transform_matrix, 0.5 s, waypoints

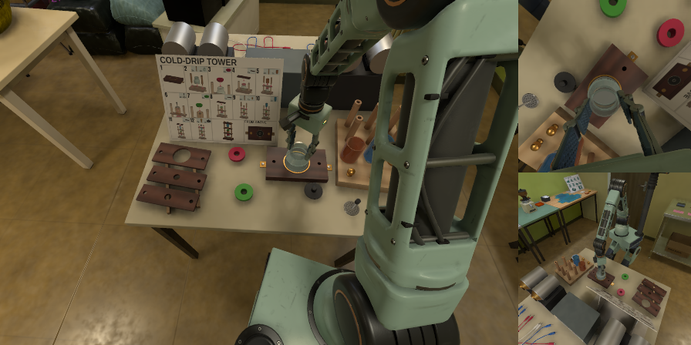R 442 173 107, 0 0 -100, 34 94 0, 55. Base. Camera -16 156 696, 49 16 -86, 32 -95 0
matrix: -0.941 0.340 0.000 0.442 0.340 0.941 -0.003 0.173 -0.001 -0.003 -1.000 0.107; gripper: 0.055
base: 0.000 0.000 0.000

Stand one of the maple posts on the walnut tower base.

matrix: -0.941 0.340 0.001 0.442 0.340 0.941 -0.004 0.173 -0.002 -0.003 -1.000 0.107; gripper: 0.069
